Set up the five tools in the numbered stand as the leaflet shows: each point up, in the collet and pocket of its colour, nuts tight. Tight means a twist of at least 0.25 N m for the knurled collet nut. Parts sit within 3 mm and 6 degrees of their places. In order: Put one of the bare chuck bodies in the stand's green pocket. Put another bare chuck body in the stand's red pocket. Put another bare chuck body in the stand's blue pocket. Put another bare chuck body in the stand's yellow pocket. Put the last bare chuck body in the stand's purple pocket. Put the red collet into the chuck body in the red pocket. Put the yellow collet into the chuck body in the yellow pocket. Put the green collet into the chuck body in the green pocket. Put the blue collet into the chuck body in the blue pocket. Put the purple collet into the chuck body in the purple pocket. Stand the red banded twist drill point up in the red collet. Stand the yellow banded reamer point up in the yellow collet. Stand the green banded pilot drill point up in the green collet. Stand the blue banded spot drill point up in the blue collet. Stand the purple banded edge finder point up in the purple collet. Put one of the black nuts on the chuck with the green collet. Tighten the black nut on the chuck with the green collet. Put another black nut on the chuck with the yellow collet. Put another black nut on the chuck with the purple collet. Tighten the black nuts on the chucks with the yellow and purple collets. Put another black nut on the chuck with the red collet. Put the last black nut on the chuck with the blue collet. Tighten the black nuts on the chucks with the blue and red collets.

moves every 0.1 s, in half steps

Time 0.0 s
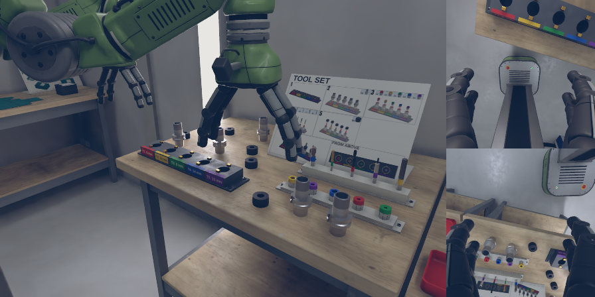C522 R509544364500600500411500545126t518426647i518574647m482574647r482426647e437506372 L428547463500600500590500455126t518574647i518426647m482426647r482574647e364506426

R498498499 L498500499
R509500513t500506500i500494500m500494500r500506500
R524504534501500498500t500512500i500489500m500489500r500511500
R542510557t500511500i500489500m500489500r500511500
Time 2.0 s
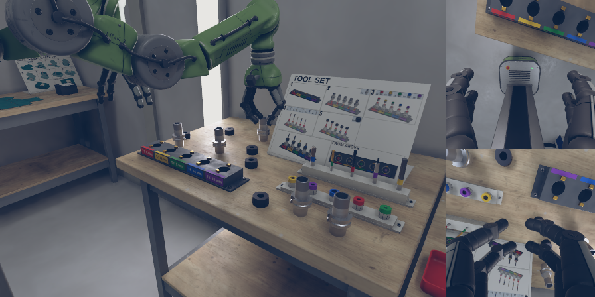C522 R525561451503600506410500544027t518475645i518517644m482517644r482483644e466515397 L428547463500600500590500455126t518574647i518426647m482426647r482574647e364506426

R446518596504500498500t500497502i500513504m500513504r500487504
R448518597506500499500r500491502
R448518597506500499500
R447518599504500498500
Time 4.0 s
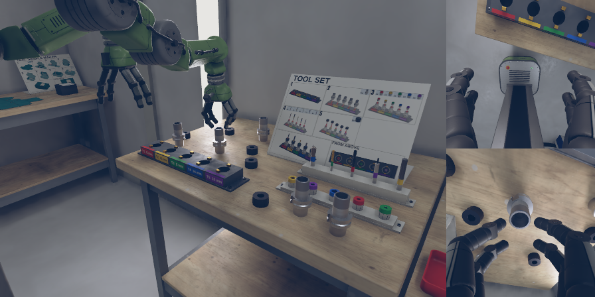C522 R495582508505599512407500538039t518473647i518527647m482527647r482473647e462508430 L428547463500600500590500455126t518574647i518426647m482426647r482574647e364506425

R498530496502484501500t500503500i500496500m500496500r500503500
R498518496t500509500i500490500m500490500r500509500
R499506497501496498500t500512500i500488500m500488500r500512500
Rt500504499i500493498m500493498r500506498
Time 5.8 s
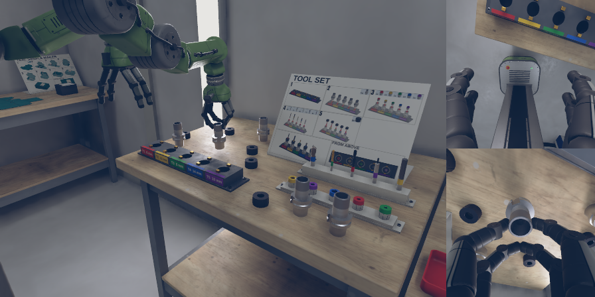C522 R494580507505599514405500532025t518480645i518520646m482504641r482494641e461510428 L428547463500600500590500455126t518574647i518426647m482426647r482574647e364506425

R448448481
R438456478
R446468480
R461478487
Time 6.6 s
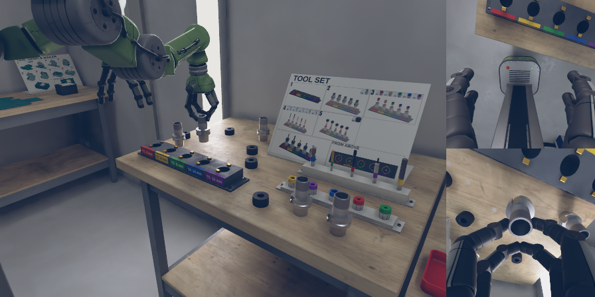C522 R481572503505599513405500532025t518480645i518520646m482504641r482494641e453515421 L428547463500600500590500455126t518574647i518426647m482426647r482574647e364506426

B501499498
B507493489
B518482472
B528470455
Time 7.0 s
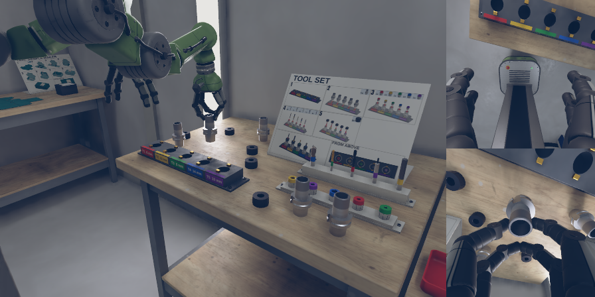C522 R492571500506599513407501537025t518480645i518520646m482504641r482494641e459515420 L436547463501600500587499451126t518574647i518426647m482426647r482574647e370506428

B534462443
R520506501 B537459438
B536462442
B529469452
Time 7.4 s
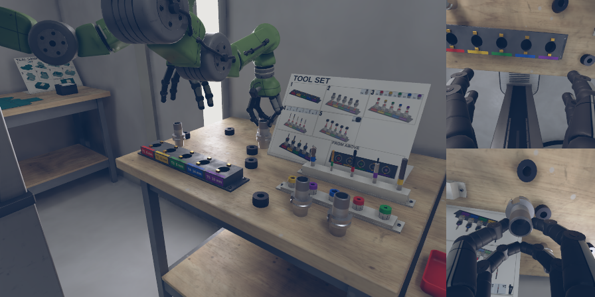C522 R538574485507599512415499552025t518480645i518520646m482504641r482494641e487515413 L477548458499600500577501437126t518574647i518426647m482426647r482574647e401506435

B519480468
B507492486
hold
hold
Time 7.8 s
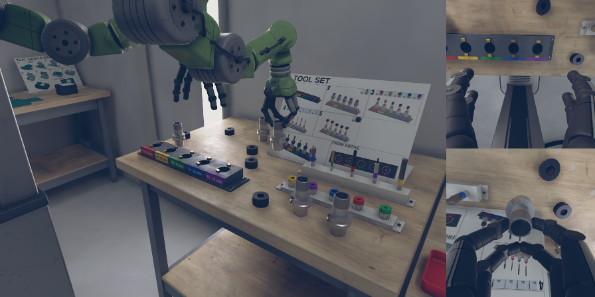C522 R543572480508599512417500556025t518480645i518520646m482504641r482494641e495515408 L481547455500600500575500434126t518574647i518426647m482426647r482574647e409506435

R498494501
hold
hold
hold
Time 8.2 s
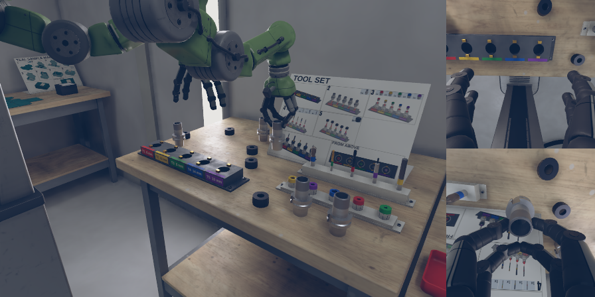C522 R544573480508599511417500556025t518480645i518520646m482504641r482494641e495515409 L482548456500600500575500434126t518574647i518426647m482426647r482574647e410506436

hold
hold
hold
L493498502500498500500t500499500i500501500m500501500r500499500
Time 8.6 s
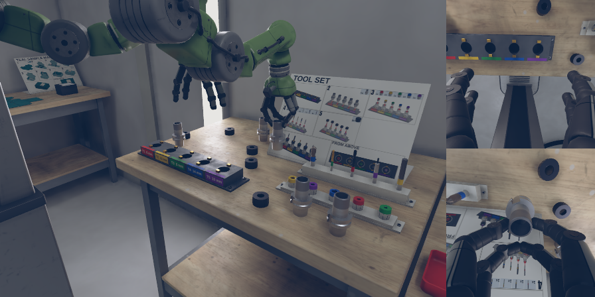C522 R543572480508599512417500556025t518480645i518520646m482504641r482494641e495515408 L481547455500600500575500434126t518574647i518426647m482426647r482574647e410506436

L502496513500490500500t500494500i500506500m500506500r500494500
L508494528500480500500t500488500i500512500m500512500r500488500
L509490538500470500500t500489500i500512500m500512500r500488500
L505488545500464500500t500491500i500511500m500511500r500489500
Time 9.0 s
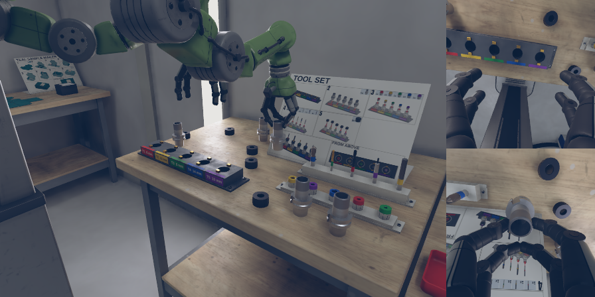C522 R544573480508599512417500556025t518480645i518520646m482504641r482494641e495515408 L483546462500600500585500447107t518562647i518439647m482439647r482561647e413506437

R497492497 L502488549500462500500t500494500i500511500m500511500r500489500
L497486549503460499500t500495500i500511500m500511500r500489500
L495486551503460499500t500495500i500511500m500511500r500489500
R494490498 L495486549501460498500t500493500i500511500m500511500r500489500
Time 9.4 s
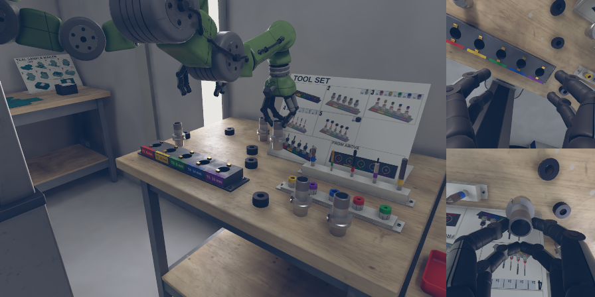C522 R544572480508599512417500556025t518480645i518520646m482504641r482494641e495515408 L483543473500600500597500474087t518555647i518452647m482452647r482548647e416505441

R484476499500504500500 L495488549500462500500t500492500i500511500m500511500r500489500
R467460498500510500500e495498503 L493488548502462501500t500491500i500512500m500512500r500488500e512486521
R437458499499514502500e473508494 L489486549502460501500t500491500i500512500m500512500r500488500
R408470499499516502500e459514490 L485484548500460500500t500491500i500511500m500511500r500489500
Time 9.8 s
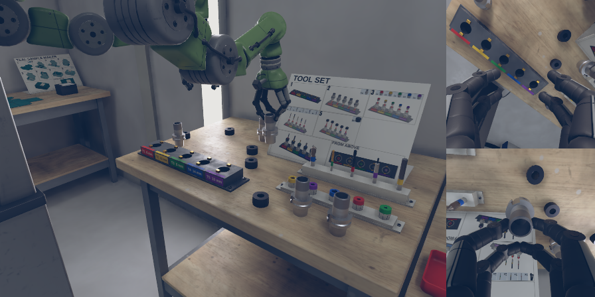C522 R535566480509599512421500562025t518480645i518520646m482504641r482494641e492516407 L483541484500600500600500503062t518544647i518465647m482465647r482535647e419502446

R392484498497518501500e450516485 L481486547500460500500t500492500i500505500m500505500r500495500
R389492499497516501500e452512485 L481486547503460499500t500489500i500504500m500504500r500496500
R389498501497516501500 L481486547503462499500t500497499i500506499m500506499r500494499
R391500500499516502500 L479486546500462500500t500487497i500523494m500523494r500477494
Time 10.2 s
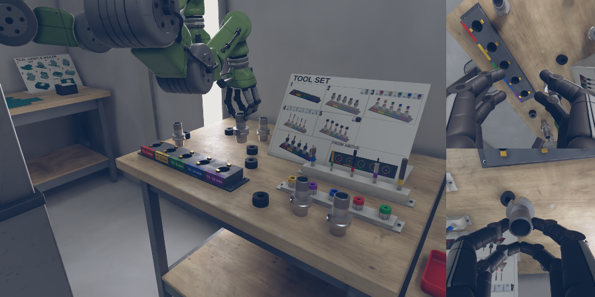C522 R512566480510599510430500571025t518480645i518520646m482504641r482494641e481520403 L479538494500600500595500531046t518534646i518473646m482473646r482527646e420501450

R392500498499514502500 L478486545500460500500t500496500i500501500m500501500r500499500
R394500499499514502500 L476486545502460501500t500492499i500506498m500506498r500494498
R392500498499516502500 L474486544502462501500t500501501i500489502m500489502r500511502
R392500498499516502500 L473486546500462500500
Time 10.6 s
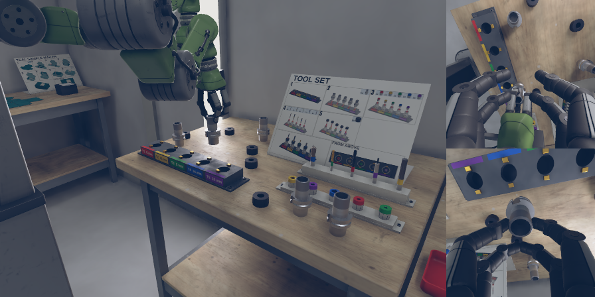C522 R490567480511599509438500579025t518480645i518520646m482504641r482494641e473523400 L474536504500600500582500557035t518527646i518477645m482477645r482523645e420500455

R394504497497516501500 L471486546500460500500
R400508498499514502500 L471484546502460501500
R425518498499512502500 L472486544502460501500
R454524498499510502500 L474486544502460501500
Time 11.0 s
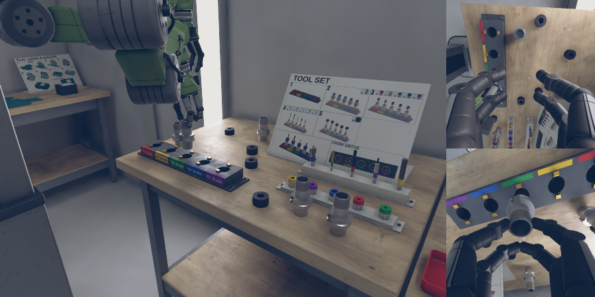C522 R472570480512599507446501584025t518480645i518520646m482504641r482494641e466524400 L468533514500600500562500579041t518529646i518472646m482472646r482528646e420498460

R480518498499506502500 L474486542500462500500
L474486542500462500500
L479488533502468501500
L484488524502476501500
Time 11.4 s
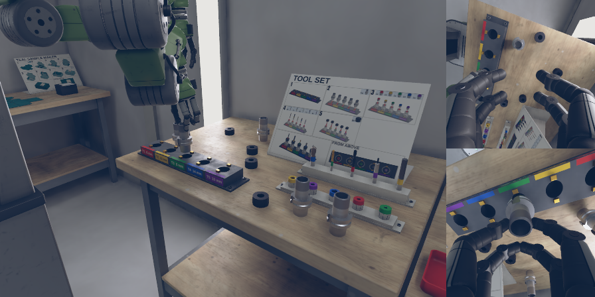C522 R470572480512599507448500585025t518480645i518520646m482504641r482494641e465525400 L463531523500600500540500592041t518529646i518472646m482472646r482528646e419496465

L491492510
hold
L499498496
R501494496
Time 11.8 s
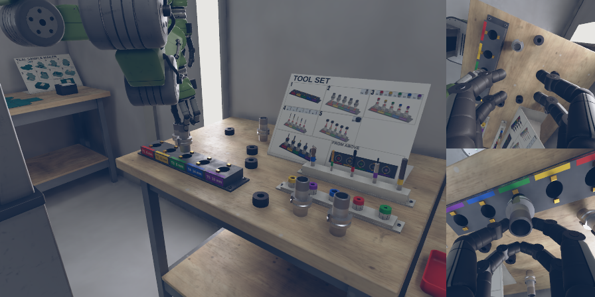C522 R470572480512599507448500585025t518480645i518520646m482504641r482494641e465525400 L462530524500600500537500593041t518529646i518472646m482472646r482528646e419496467

hold
hold
R499494496 L500498494
R502494494 L500496492
hold
